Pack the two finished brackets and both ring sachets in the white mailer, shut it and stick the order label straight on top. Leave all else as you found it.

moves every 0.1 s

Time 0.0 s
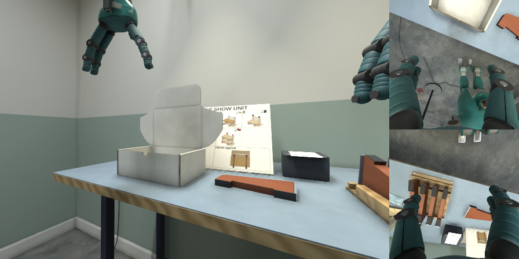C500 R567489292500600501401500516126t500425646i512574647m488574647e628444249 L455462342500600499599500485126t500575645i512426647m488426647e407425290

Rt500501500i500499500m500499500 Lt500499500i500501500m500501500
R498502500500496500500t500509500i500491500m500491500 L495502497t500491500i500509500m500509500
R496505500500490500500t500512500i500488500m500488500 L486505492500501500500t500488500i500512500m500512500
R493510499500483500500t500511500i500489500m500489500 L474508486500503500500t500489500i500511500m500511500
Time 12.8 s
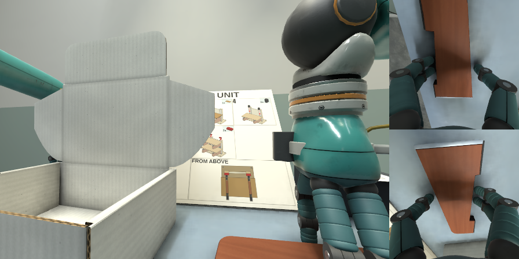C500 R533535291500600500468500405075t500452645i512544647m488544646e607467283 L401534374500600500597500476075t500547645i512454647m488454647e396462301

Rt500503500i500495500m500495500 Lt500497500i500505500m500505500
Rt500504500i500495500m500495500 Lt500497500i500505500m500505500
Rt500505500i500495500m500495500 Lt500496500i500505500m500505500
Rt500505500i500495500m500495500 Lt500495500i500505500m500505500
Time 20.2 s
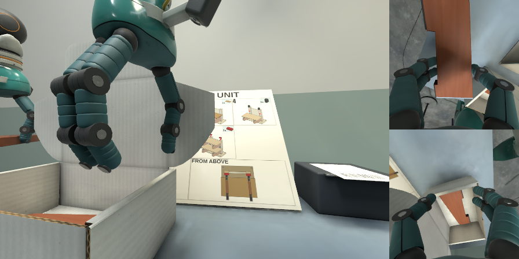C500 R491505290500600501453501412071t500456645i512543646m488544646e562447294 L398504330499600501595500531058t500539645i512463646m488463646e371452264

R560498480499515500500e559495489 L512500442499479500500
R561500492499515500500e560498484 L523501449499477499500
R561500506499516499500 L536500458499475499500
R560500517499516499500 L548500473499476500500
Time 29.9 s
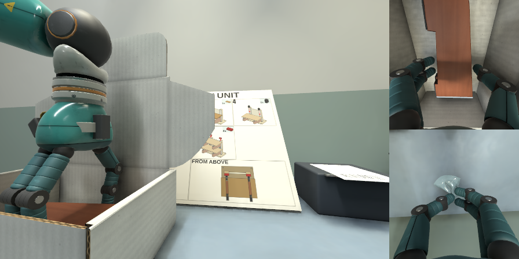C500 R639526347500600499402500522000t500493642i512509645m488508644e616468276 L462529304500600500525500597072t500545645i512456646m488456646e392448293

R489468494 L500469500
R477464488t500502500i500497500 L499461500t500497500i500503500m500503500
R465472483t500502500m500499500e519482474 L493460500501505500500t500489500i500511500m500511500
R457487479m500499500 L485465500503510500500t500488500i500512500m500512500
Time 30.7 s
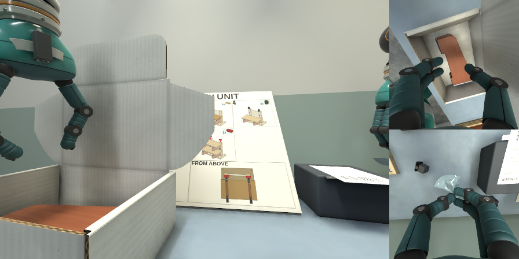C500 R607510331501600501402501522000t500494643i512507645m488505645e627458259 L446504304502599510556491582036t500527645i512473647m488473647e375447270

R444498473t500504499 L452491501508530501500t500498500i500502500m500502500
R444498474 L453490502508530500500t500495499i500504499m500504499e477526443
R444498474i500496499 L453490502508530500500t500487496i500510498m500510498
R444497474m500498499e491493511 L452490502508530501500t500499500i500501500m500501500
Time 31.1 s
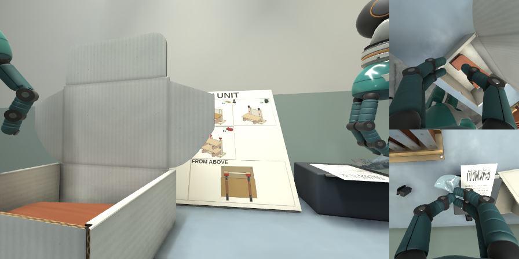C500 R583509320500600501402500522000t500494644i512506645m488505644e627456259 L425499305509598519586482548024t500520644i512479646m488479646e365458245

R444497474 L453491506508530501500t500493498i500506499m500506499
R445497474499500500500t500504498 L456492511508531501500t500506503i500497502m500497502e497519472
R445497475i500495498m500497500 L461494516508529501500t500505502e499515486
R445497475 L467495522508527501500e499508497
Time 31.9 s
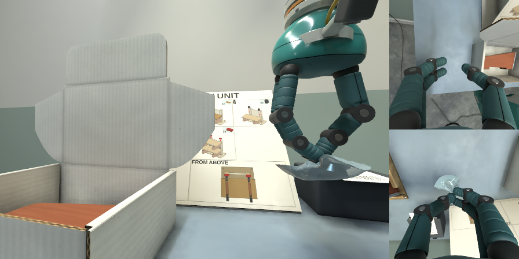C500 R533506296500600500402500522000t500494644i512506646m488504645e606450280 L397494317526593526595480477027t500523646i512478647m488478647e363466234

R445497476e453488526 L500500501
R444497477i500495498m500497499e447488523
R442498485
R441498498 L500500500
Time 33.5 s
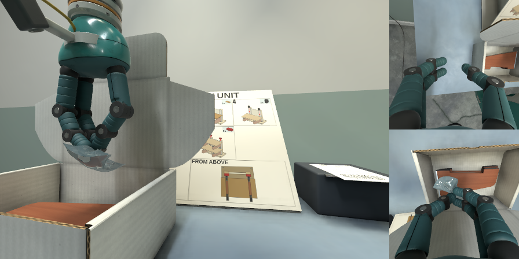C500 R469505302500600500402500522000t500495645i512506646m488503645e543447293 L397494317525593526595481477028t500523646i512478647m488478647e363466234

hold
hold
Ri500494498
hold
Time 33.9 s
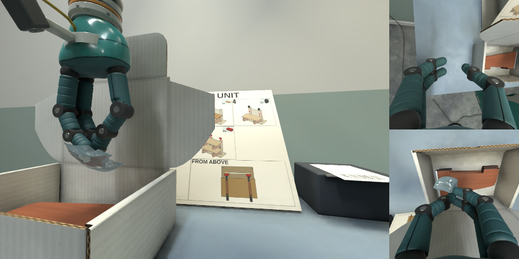C500 R469505302500600500402500522000t500495645i512506646m488503645e543447293 L397494317525593526595481477028t500523646i512478647m488478647e363466234

hold
hold
hold
hold
hold
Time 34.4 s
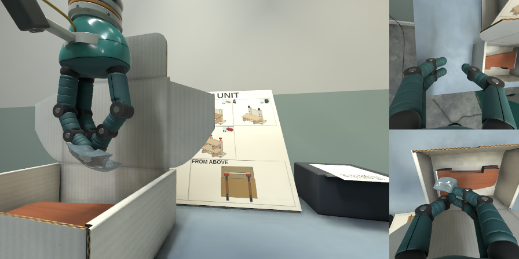C500 R469505302500600500402500522000t500495645i512505646m488503645e543447293 L397494317525593526595481477028t500523646i512478647m488478647e363466234

hold
hold
hold
hold
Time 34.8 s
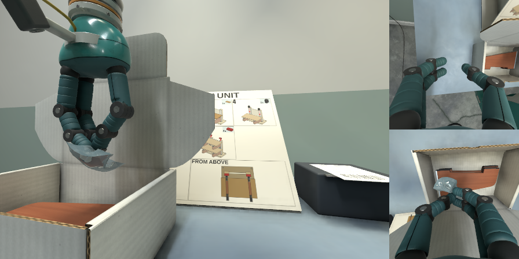C500 R469505302500600500402500522000t500495645i512505646m488503645e543447293 L397494317525593526595481477028t500523646i512478647m488478647e363466234

hold
hold
Ri500494498
hold
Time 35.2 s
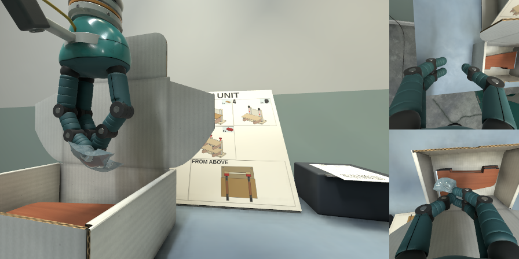C500 R469505302500600500402500522000t500495644i512505646m488503645e543447293 L397494317525593526595481477028t500523646i512478647m488478647e363466234

hold
hold
Rt500506497
hold
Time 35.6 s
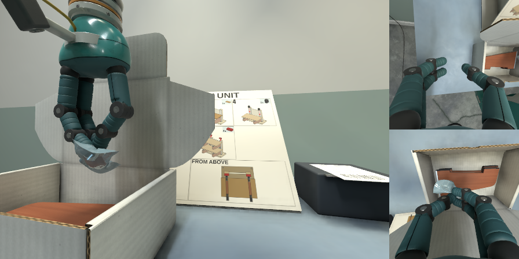C500 R469505302500600500402500522000t500496644i512503646m488503645e543447293 L397494317525593526595481477028t500523646i512478647m488478647e363466234

Rt500506497
hold
hold
hold
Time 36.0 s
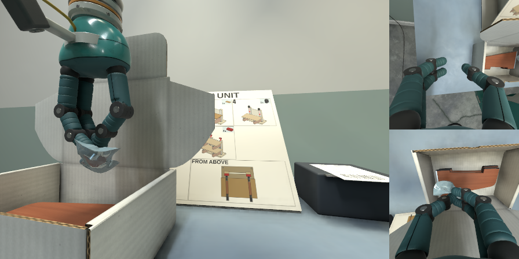C500 R469505302500600500402500522000t500496644i512503646m488504645e543447293 L397494317525593526595481477028t500523646i512478647m488478647e363466234

hold
hold
hold
hold
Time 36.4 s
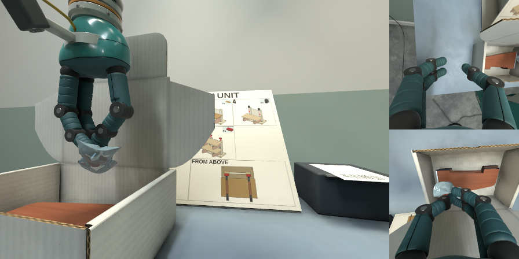C500 R469505302500600500402500522000t500496644i512502646m488504645e543447293 L397494317525593526595481477028t500523646i512478647m488478647e363466234

hold
hold
hold
hold
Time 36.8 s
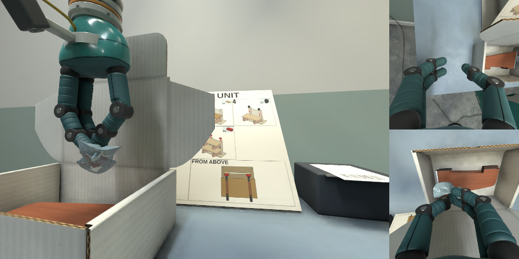C500 R469505302500600500402500522000t500496644i512502646m488504645e543447293 L397494317525593526595481477028t500523646i512478647m488478647e363466234

hold
hold
hold
R500509500
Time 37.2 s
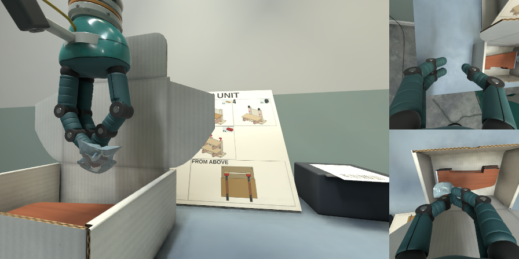C500 R469505302500600500402500522000t500496644i512502646m488504645e543447293 L397494317525593526595481477028t500523646i512478647m488478647e363466234

R500520499
R500528499
R499530500
R499528500e499512503
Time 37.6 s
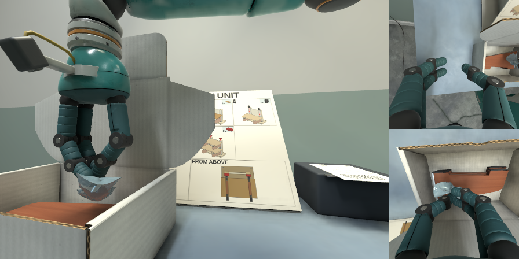C500 R469514302500600500402500522000t500496644i512502646m488504645e543453295 L397494317525593526595481477028t500523646i512478647m488478647e363466234

R500524500
R500519500
R500514500
Rt500499500i500503500m500501500
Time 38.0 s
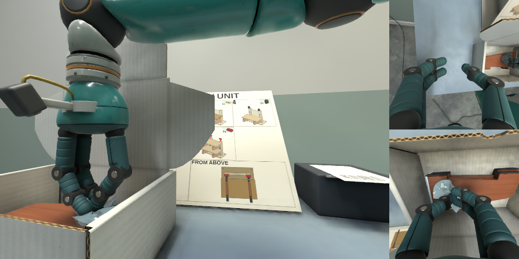C500 R469524302500600500402500522000t500497644i512502645m488504645e543458296 L397495317525593526595481477028t500523646i512478647m488478647e363466234

Rt500488501i500513501m500512501
Rt500482501i500520501m500515501
Rt500480502i500519501m500517501
R500501500t500482502i500516501m500517501
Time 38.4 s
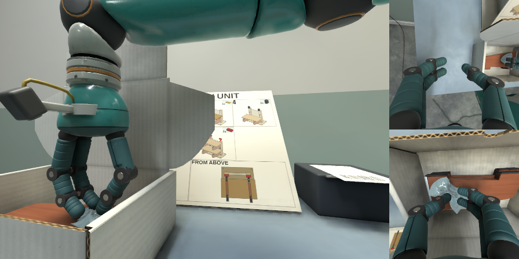C500 R469524302500600500402500522016t500483644i512518646m488515646e543458296 L397495317525593526595481477028t500523646i512478647m488478647e363466234

Rt500486501i500507500m500513500
Rt500490501i500501500m500504500
Rm500499500
Ri500499500m500501500
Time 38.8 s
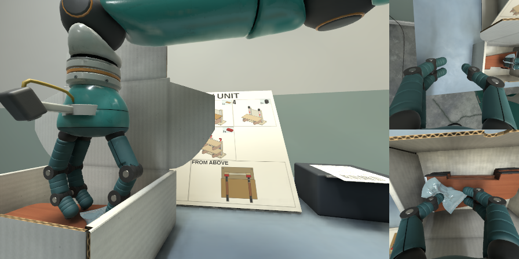C500 R469525302500600500402500522036t500472645i512524646m488526646e543458296 L397495317525593526595481477028t500523646i512478647m488478647e363466234

Rt500504500i500498500m500499500
Rt500508498i500496499m500497499
Rt500510498i500494499m500494499
Rt500508498i500494498m500494499
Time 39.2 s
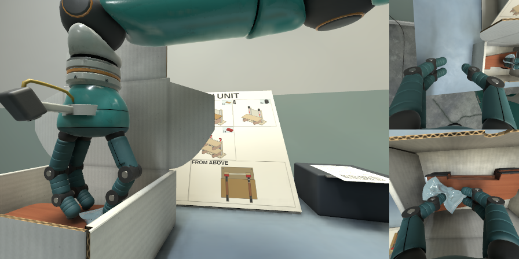C500 R469525302500600500402500522027t500477644i512520646m488523646e543458296 L397495317525593526595481477028t500523646i512478647m488478647e363466234

Rt500506499i500495499m500495499
Rt500496502i500504501m500502501
Rt500493503
Rt500492503
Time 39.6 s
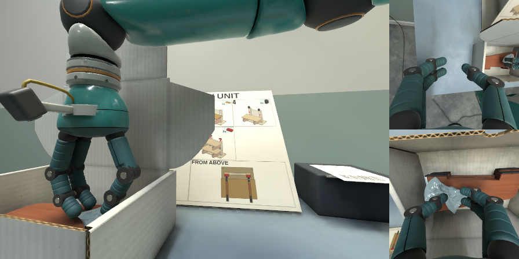C500 R469525302500600500402500522026t500478645i512520646m488521646e543458296 L397495317525593526595481477028t500523646i512478647m488478647e363466234

hold
Rt500496501
hold
hold
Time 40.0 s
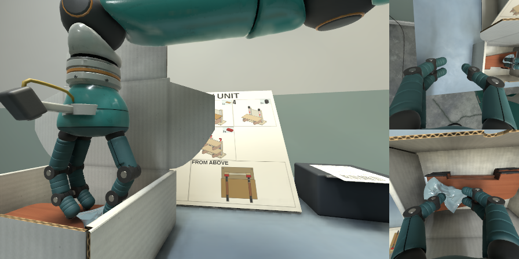C500 R469525302500600500402500522030t500475646i512522646m488523646e543458296 L397495317525593526595481477028t500523646i512478647m488478647e363466234

hold
hold
hold
Rt500498500
hold
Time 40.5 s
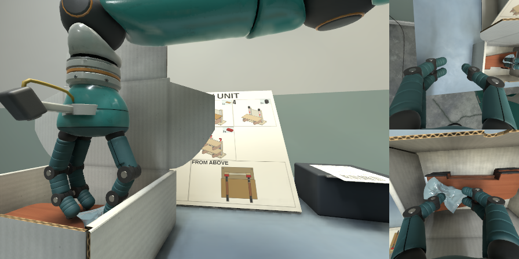C500 R469525302500600500402500522031t500475646i512522646m488523646e543458296 L397495317525593526595481477028t500523646i512478647m488478647e363466234

Rt500499500
hold
hold
hold
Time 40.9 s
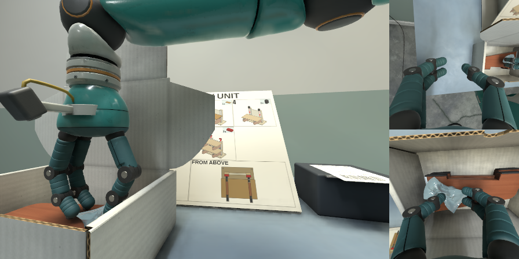C500 R469525302500600500402500522030t500475645i512522646m488523646e543458296 L397495317525593526595481477028t500523646i512478647m488478647e363466234

hold
hold
Rt500500501
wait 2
Rt500499500
hold
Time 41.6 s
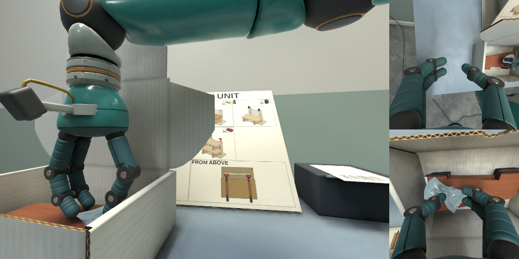C500 R469525302500600500402500522029t500476646i512522646m488523646e543458296 L397495317525593526595481477028t500523646i512478647m488478647e363466234

hold
hold
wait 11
Rt500498500i500502500m500501500
R500499500t500488500i500510500m500509500
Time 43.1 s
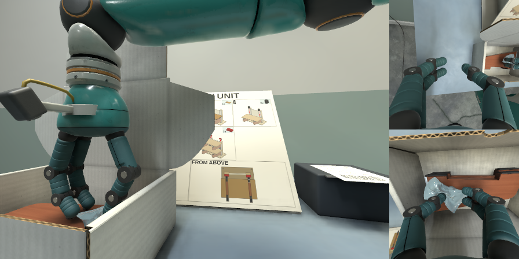C500 R469525302500600500402500522031t500476645i512523646m488523646e543458296 L397495317525593526595481477028t500523646i512478647m488478647e363466234

R500496500t500487499
R500492500t500487499
R501487500
R501480500t500500501
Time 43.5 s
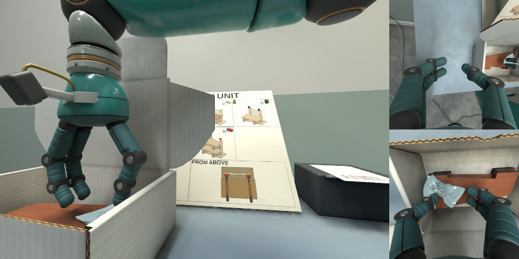C500 R469520302500600500402500522053t500462645i512532646m488531646e543456295 L397495317525593526595481477028t500523646i512478647m488478647e363466234

R500475500t500504501
R499473500t500505501
R499474500e498483495
R500484500e499487496
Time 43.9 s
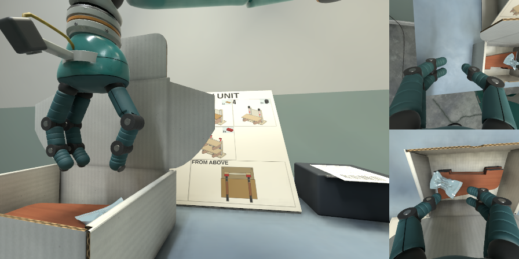C500 R469509302500600500402500522048t500467646i512532646m488532646e543450294 L397495317525593526595481477028t500523646i512478647m488478647e363466234

Re500497499
R501500500
hold
hold
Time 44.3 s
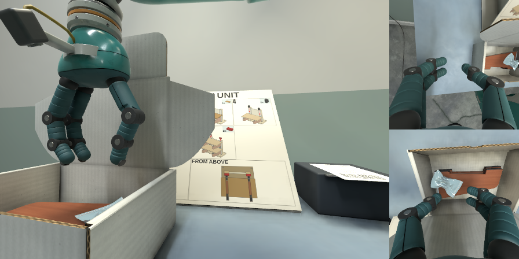C500 R469508302500600500402500522048t500467646i512532646m488532646e543449294 L397494317525593526595481477028t500523646i512478647m488478647e363466234

R504493493500497500500t500497500i500503500m500504500
R511487487500494500500t500494500i500506500m500507500
R529490486500492500500t500494500i500506500
R547497489500490500500
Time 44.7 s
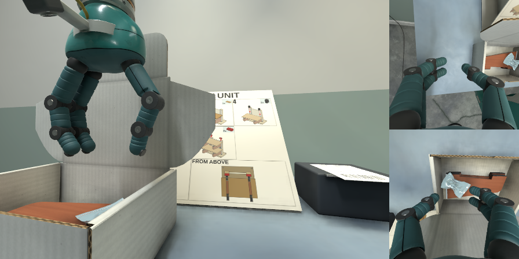C500 R475504298500600501401500514057t500462646i512536646m488537646e550447294 L397494317526593526595480477028t500523646i512478647m488478647e364466235

R557500490499489500500e556498500
R560500490499488500500
R560500489500488499500
R560500489500489499500
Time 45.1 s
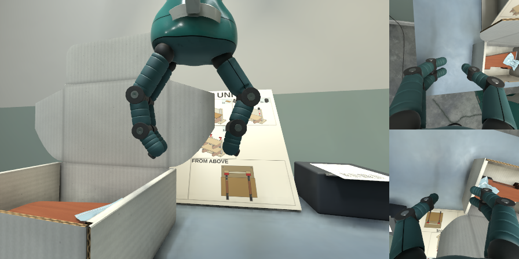C500 R504504293499600501400500495060t500461646i512538646m488538646e576447293 L397494317526593526595480477028t500523646i512478647m488478647e363466235

R560501489499489499500
R560501489499488500500e558506476
R560500489499488500500e557504469
R560500489499488499500e557505463
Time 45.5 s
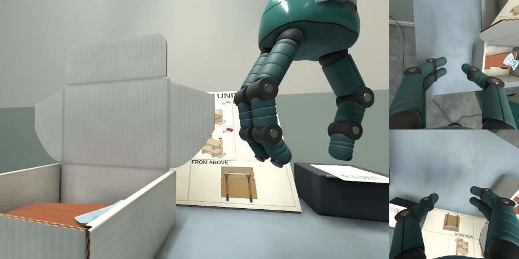C500 R530505288499600500403499477060t500461646i512538646m488538646e602450282 L397494317526593526595480477028t500523646i512478647m488478647e363466234

R560501489499488499500e553507457
R559500489500489499500e551506450
R559500489500489500500e545505443
R559499490500488500500e539502437
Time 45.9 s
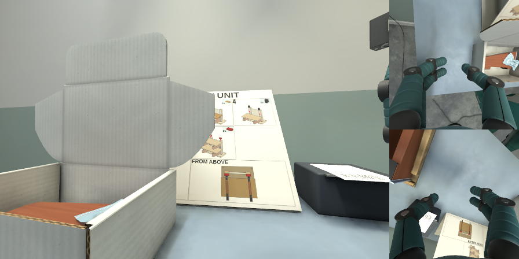C500 R557504284499600500408499460060t500461646i512538646m488538646e625452260 L397494317526593526595480477028t500523646i512478647m488478647e363466234

R559500490500488499500e532501434
R559500489500488499500e524498431
R559500489499488500500
R559500490500488500500
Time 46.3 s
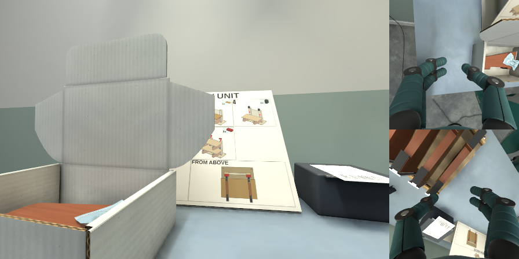C500 R584505279499600500417499445060t500461646i512538646m488538646e636452230 L397494317526593526595480477028t500523646i512478647m488478647e363466234

R559500490500488500500
R559500490500488500500
R559500490500488500500e494496454
R560499490501488499500e493499464
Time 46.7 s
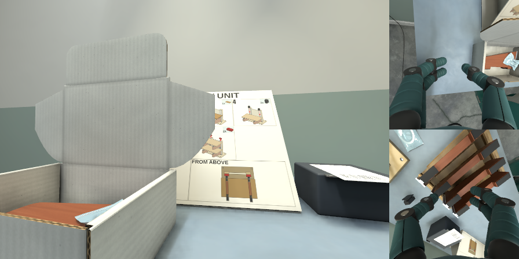C500 R610505275499600500428499431060t500461646i512538646m488538646e635449206 L397494317526593526595480477028t500523646i512478647m488478647e363466234

R560499490501488499500
R559500490501488499500
R559501491500488500500
R557504491500488500500
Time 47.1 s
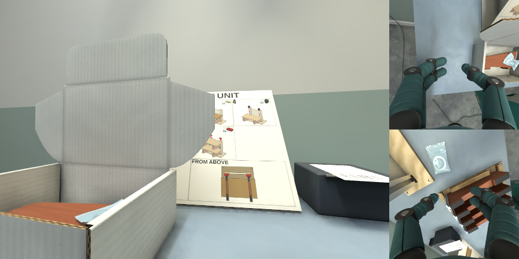C500 R637505270499600500441499419060t500461646i512538646m488538646e633448196 L397494317526593527595480477028t500523646i512478647m488478647e363466234

R549517492501490499500
R538531494501493499500
R521540497500496499500
R507543500500498499500
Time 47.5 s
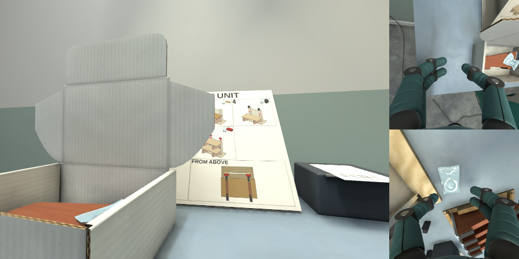C500 R651519268499600500449500414060t500461646i512538646m488538646e632448196 L397494317525593526595481477028t500523646i512478647m488478647e363466234

R501536501
R499526500
R499514500
hold
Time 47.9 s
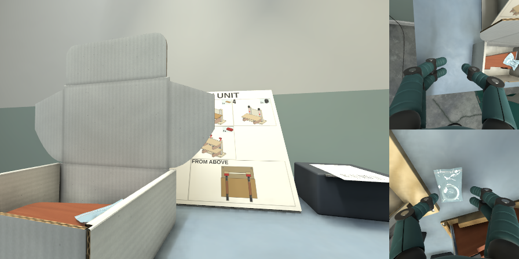C500 R651528268500600500449500414060t500461646i512538646m488538646e633448198 L397494317525593526595481477028t500523646i512478647m488478647e363466234

hold
hold
R501501500
R502502500
R503504500500499500500
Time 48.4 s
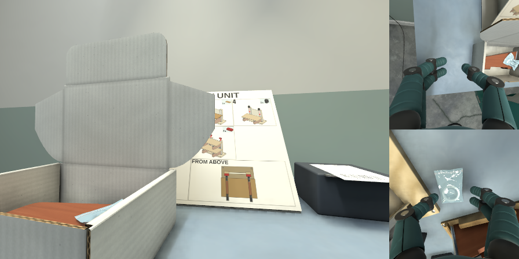C500 R651529268500600500449500414060t500461646i512538646m488538646e633449198 L397494317525593526595481477028t500523646i512478647m488478647e363466234

R504504501
R504504501500499500500
R504504501500498500500
R504504501
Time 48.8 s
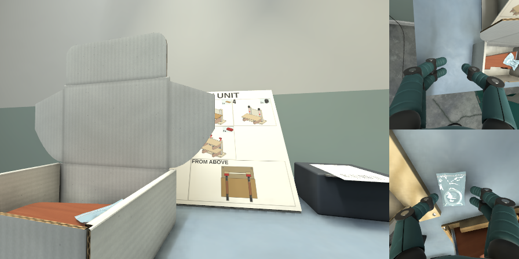C500 R653531268500600500451500413060t500461646i512538646m488538646e634449199 L397494317525593526595481477028t500523646i512478647m488478647e363466234

R504504501500499500500
R503505501
R501505500
R500505500
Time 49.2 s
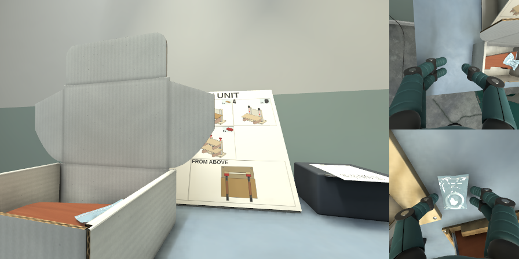C500 R654533268500600500452500412060t500461646i512538646m488538646e634449201 L397494317525593526595481477028t500523646i512478647m488478647e363466234

R500506500
R500506500
R500506500
R499506500
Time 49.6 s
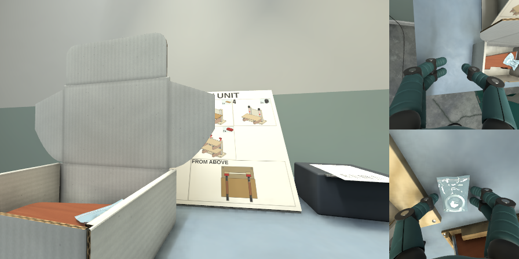C500 R654535268500600500452500412060t500461646i512538646m488538646e635450201 L397494317525593526595481477028t500523646i512478647m488478647e364466234

R500500500
hold
hold
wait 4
Rt500504500i500496501m500496501
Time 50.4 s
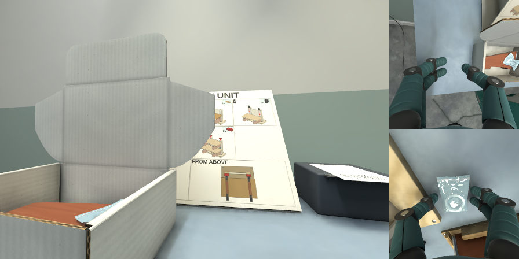C500 R654535268500600500452500412061t500461646i512538646m488538646e634449201 L397494317525593526595481477028t500523646i512478647m488478647e363466234

Rt500512500i500488500m500488500
R500500500t500512500
R500500501t500512500i500488500m500488500
Rt500506500i500489500m500493500
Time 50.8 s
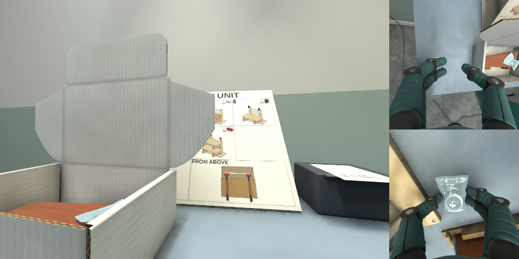C500 R654535268500600500452500412042t500470646i512529647m488529647e634449201 L397494317525593526595481477028t500523646i512478647m488478647e363466234

Rt500506500i500495500m500495500
Rt500506500i500494500m500495500
Rt500504499i500498499m500497499
Rt500508498i500495499m500494499
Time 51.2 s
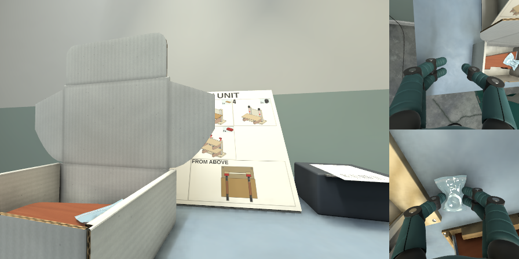C500 R654535269500600500452500412030t500476646i512522647m488523647e634449201 L397494317525593526595481477028t500523646i512478647m488478647e363466234

Rt500511497i500492498m500492498
Rt500510497
Ri500494498m500493498
Rt500506498i500495499m500494499
